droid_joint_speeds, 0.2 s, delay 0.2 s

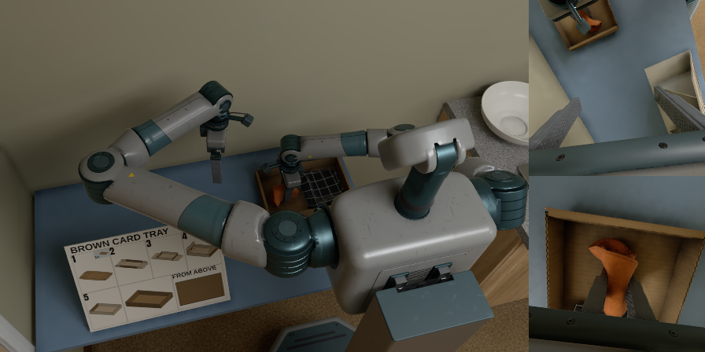R joints 56 4 -91 73 -122 77 -16, 549 71 18, 0 0 -100, 100 -1 0, 26. L joints 86 57 -89 119 87 -89 -43, 523 301 319, 0 0 -100, -97 26 0, 128. Torso joints 892. Base. Camera -386 438 1550, 55 -17 -82, -24 -97 4

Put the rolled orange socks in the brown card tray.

[0.00, 0.00, 0.00, 0.01, 0.00, 0.01, 0.01, 0.81, 0.00, 0.00, 0.00, 0.00, 0.00, 0.00, 0.00, 0.00, 0.000, 0.000, 0.000, 0.00]
